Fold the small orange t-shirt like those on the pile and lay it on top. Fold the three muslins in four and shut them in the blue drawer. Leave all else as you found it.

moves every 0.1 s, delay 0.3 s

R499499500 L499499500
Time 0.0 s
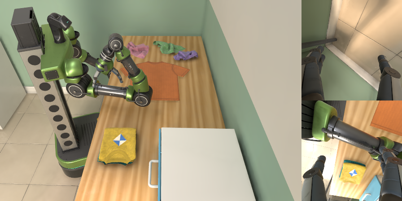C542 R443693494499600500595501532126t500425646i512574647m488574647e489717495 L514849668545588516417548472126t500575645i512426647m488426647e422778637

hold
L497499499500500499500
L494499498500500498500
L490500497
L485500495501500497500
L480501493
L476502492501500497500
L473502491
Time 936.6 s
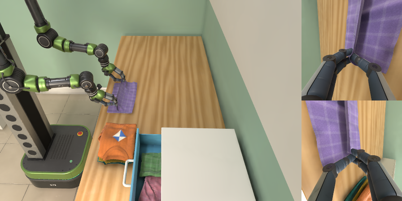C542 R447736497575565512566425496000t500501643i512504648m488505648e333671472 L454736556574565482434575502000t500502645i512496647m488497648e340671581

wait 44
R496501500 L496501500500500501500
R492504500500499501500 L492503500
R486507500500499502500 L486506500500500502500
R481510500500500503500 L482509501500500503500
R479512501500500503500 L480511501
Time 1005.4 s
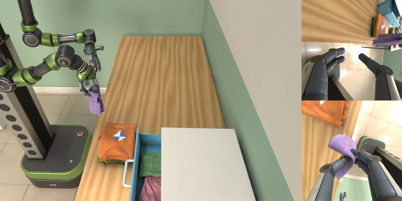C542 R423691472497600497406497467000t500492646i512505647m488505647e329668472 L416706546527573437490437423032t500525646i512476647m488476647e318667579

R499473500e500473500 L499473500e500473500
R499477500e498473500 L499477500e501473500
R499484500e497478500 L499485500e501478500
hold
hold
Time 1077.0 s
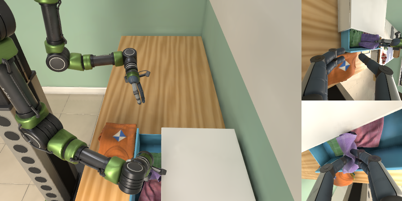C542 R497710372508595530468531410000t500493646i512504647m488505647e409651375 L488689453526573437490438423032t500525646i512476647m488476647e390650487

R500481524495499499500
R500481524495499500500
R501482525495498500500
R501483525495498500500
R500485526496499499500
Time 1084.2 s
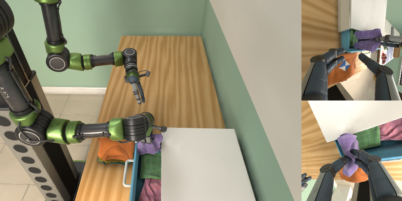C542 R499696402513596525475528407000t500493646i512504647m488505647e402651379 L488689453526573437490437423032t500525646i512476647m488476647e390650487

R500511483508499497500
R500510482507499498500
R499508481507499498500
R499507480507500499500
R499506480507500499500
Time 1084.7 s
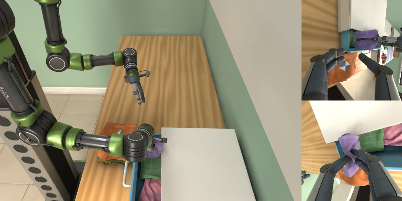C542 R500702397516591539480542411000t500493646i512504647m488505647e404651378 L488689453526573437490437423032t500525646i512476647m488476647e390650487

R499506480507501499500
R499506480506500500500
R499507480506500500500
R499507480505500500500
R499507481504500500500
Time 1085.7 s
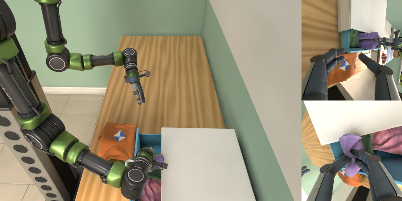C542 R500708381518582555481557420000t500493646i512504647m488505647e412650373 L488689453526573437490438423032t500525646i512476647m488476647e390650487

hold
R499500500
hold
hold
hold
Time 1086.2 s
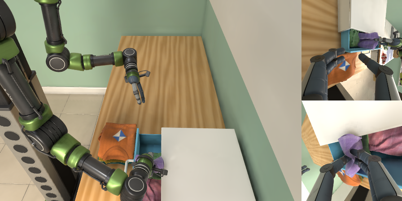C542 R500710378518580557481560422000t500493646i512504647m488505647e414650372 L488689453526573437490438423032t500525646i512476647m488476647e390650487

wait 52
R499500498501500499500
R499501495
R500503489502500498500
R501506485502500498500
R501507482502500497500
R501508482501500497500
R501509482501500497500
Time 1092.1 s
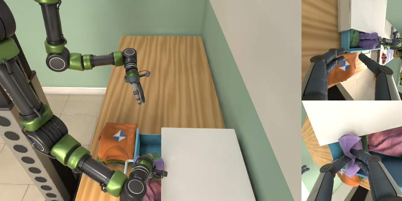C542 R500710377519579558482561423000t500493646i512504647m488505647e415650371 L488689453526573437490438423032t500525646i512476647m488476647e390650487

R501509483501500497500
R500508486500500497500
R500505490
hold
R500501498
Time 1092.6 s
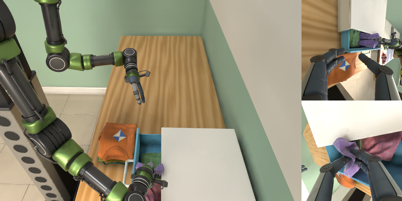C542 R501714369522577560484563424000t500493646i512504647m488505647e419648366 L488689453526573437490438423032t500525646i512476647m488476647e390650487

hold
hold
hold
hold
hold
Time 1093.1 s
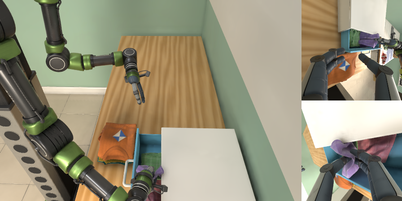C542 R501716366523577560486563424000t500493646i512504647m488505647e421648364 L488689453526573437490438423032t500525646i512476647m488476647e390650487

hold
hold
R499499501501500499500
hold
hold
R499499500500500500500
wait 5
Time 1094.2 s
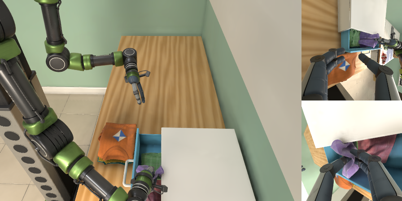C542 R501716366524576560486564424000t500493646i512504647m488505647e421648364 L488689453526573437490438423032t500525646i512476647m488476647e390650487

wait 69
L500500498t500494500i500505500m500505500
L502502494
L504504488501500500500t500494500i500505500m500505500
L507507482502500500500t500494500i500505500m500505500
L509509477t500494500i500505500m500505500
L510512473502500500500t500494500i500505500m500505500
L510513471502500500500t500494500i500505500m500505500
L510514470503500500500i500505500m500505500
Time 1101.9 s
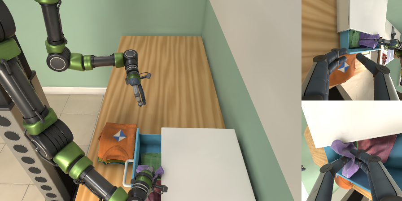C542 R501716366524576560486564424000t500493646i512504647m488505647e421648364 L489691449526574438490438422020t500518646i512481647m488481647e391650488

L510514470503500500500i500505500m500505500
L510515470503500501500t500496498i500503499m500503499
L510516470t500500499i500502500m500502500
L509517471502501500500t500501500
L509518471503501500500
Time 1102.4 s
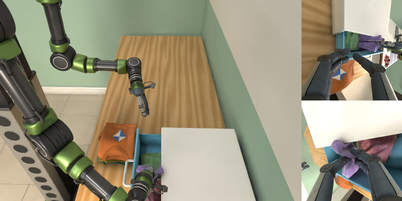C542 R501716366524576560486564424000t500493646i512504647m488505647e421648364 L494696438526576441490441420006t500511646i512488647m488488647e396651490

L508518472503500500500
L508519472503500500500
L507519473503500500500
L507518475503500500500
L506517478503500500500
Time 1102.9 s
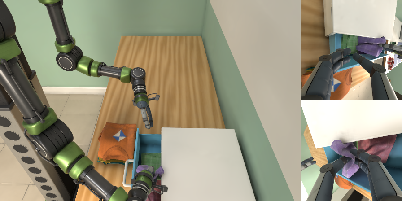C542 R501716366524576560486564424000t500493646i512504647m488505647e421648364 L498704425525579444490445417003t500511645i512490647m488490647e404651490

L504513484
L502508489
L500504495
hold
hold
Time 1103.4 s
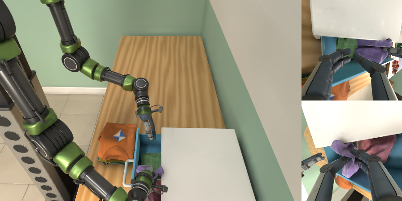C542 R501716366524576560486564424000t500493646i512504647m488505647e421648364 L501712414525581447490448415003t500511645i512490647m488490647e411651487

hold
hold
hold
L500499501
hold
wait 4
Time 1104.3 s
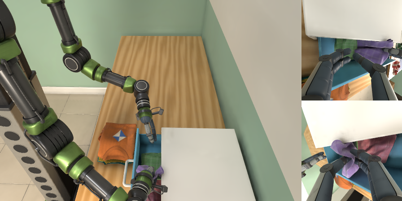C542 R501716366524576560486564424000t500493646i512504647m488505647e421648364 L502713413525582448490448415003t500511645i512490647m488490647e412651487

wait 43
R499498500500498500500
R499498500499497501500
R499496500499494502500
R499495499498492502500
R498495499498490503500
R499496499497490503500
R499497499497489503500
R499498499497489502500
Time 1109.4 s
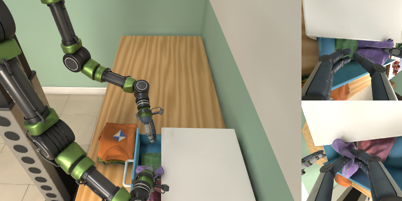C542 R501715366519577561489563423000t500493646i512504647m488505647e423647363 L502713413525582448490448415003t500511645i512490647m488490647e412651487

R499499499498489502500
R498499500498490502500
R498499500498492502500
R498499501499494501500
R499499501499496501500
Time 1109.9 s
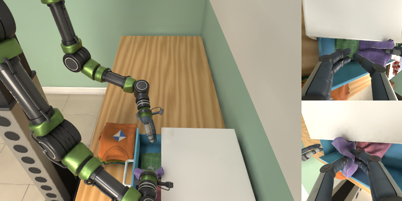C542 R501714365507580560499560420000t500493646i512504647m488505647e430644360 L502713413525582448490448415003t500511645i512490647m488490647e412651487

R499499501
hold
hold
hold
hold
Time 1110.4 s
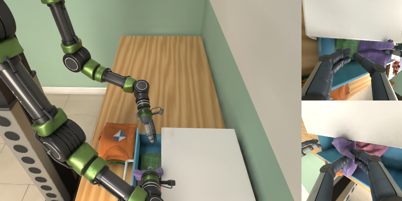C542 R500714365501581559505559419000t500493646i512504647m488505647e433643359 L502713413525582448490448415003t500511645i512490647m488490647e412651487

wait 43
L499499502
R499500500 L498498504
R500501498 L496496507
R500503496499501499500 L493491514498500499500
R500505494 L491487520
R500508493498502500500 L489483526497500499500
R501509492498502500500 L488481529496499499500
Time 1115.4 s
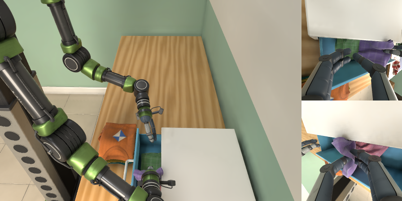C542 R500714365500581559505558419000t500493646i512504647m488505647e434642359 L502712414525582448490448415003t500511645i512490647m488490647e412651487

R501511492497502500500 L487481531496499500500
R501511492496502499500 L486480531496499500500
R501511492495502499500 L487480531496500499500
R500511492495502499500 L487480531496500499500
R500511494495502499500 L487481529496500499500
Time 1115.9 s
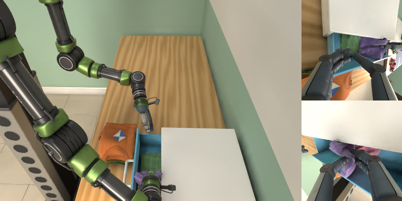C542 R501718362502582557503557418000t500493646i512504647m488505647e436641356 L498706424526579444490445417003t500511645i512490647m488490647e403651490

R500511495495502499500 L488483527497499500500
R500508497 L490487521497499500500
R499506498497501500500 L493490515
hold
R499501500 L498497504
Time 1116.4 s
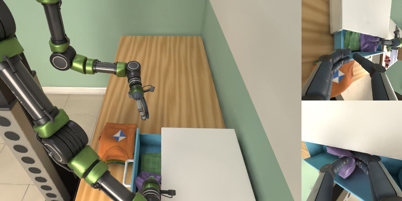C542 R502723358504586551501551414000t500493646i512504647m488505647e437641355 L493698436527575440490440420003t500511645i512490647m488490647e394650490

hold
hold
hold
hold
hold
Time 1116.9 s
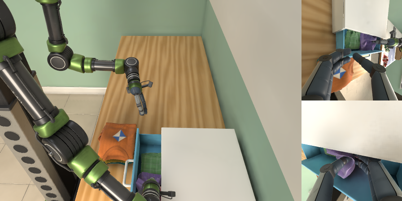C542 R502725358505587549500549413000t500493646i512504647m488505647e437641355 L491695440527574439491439421003t500511645i512490647m488490647e392650490

R499499501
hold
hold
R499499501
hold
hold
R499499501
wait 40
R499500500500501499500
R499502500499502498500
R499504499498503497500
R499506498498504497500
R499507497497505496500
R498508497497505496500
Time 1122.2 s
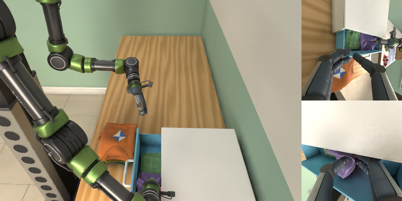C542 R502725358506587548500548413000t500493646i512504647m488505647e436641356 L491695440527574439491439421003t500511645i512490647m488490647e392650490

R498507498498505496500
R499505498498504497500
hold
R499501500499501499500
hold
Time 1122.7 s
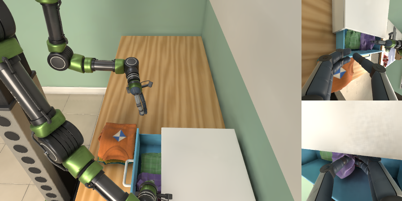C542 R502728356514588545497546411000t500493646i512504647m488505647e432643357 L491695440527574439491439421003t500511645i512490647m488490647e392650490

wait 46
R499499500499500500500m500480490
R499499499497500500500t500516490i500489493m500488493
R499499498496500500500t500498497i500506498m500505498
R499499497496500499500t500483500i500517500m500517500
R499499497496500499500t500480501i500520500m500520500
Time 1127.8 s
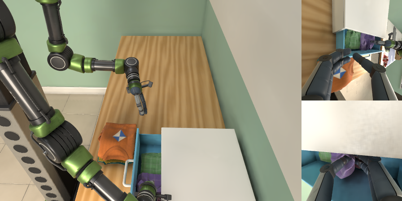C542 R502729356516589543496545411000t500493646i512504647m488505647e431644358 L491695440527574439491439421003t500511645i512490647m488490647e392650490

R499499497t500482502i500518501m500517501
R499499497496500500500t500493500i500509500m500508500
R499498497496500500500t500498500i500503500
R499498497496500499500
R499498497496500499500
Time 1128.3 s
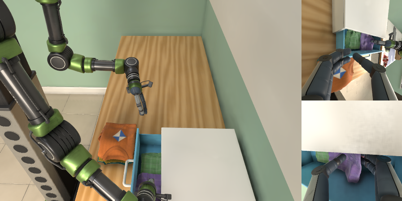C542 R502729355516591539496540408030t500475645i512522646m488523646e429644360 L491695440527574439491439421003t500511645i512490647m488490647e392650490

R499498496496500499500
R498498497495500500500
R499498497495500500500
R499498497496500500500
hold
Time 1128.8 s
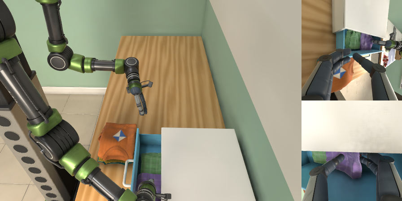C542 R502729353517593533496535406035t500473645i512526647m488525646e427645361 L491695440527574439491439421003t500511645i512490647m488490647e392650490

hold
R499499500499500500500
hold
hold
hold
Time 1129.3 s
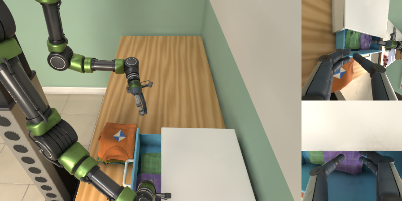C542 R502728352517594529496530405035t500473645i512526647m488525646e426646362 L491695440527574439491439421003t500511645i512490647m488490647e392650490

R499496501
R498492502499500499500
R498485503498500499500
R496478504497500499500
R496471506496500499500
R494467509494501498500
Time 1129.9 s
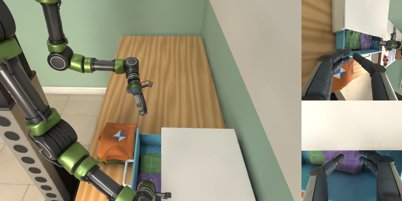C542 R502728351517594528496529404035t500473645i512526647m488525646e425646363 L491695440527574439491439421003t500511645i512490647m488490647e392650490

R493465511493501498500
R491465513493501498500
R489466515493500497500
R488467518493500497500
R486470520494500496500
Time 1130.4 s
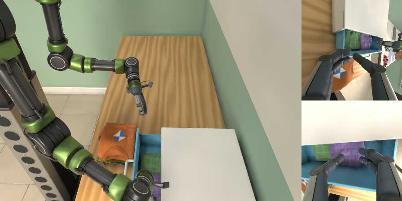C542 R500716354519596521496522403035t500473645i512526647m488525646e417649369 L491695440527574439491439421003t500511645i512490647m488490647e392650490

R484473522494501496500
R483477521495501496500
R484481520496501496500
R487486516497500497500
R491491512
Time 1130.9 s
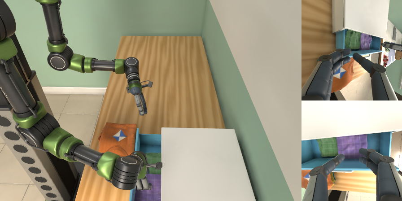C542 R495703361523597511496513401035t500473645i512526647m488525646e405651377 L491695440527574439491439421003t500511645i512490647m488490647e392650490

hold
hold
hold
hold
R496499501499499499500t500505500i500495500m500495500
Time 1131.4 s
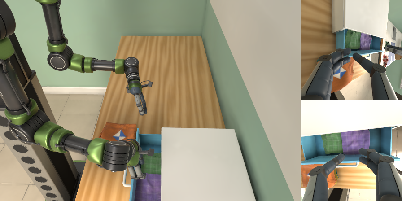C542 R491698367527596507496508400035t500473645i512526647m488525646e397651381 L491695440527574439491439421003t500511645i512490647m488490647e392650490

R494499503498498499500
R489500506497495498500t500505500i500495500
R485502508496493497500t500505500i500495500m500495500
R481504510495491495500t500505500i500495500m500495500
R478505512494490494500t500505500i500495500
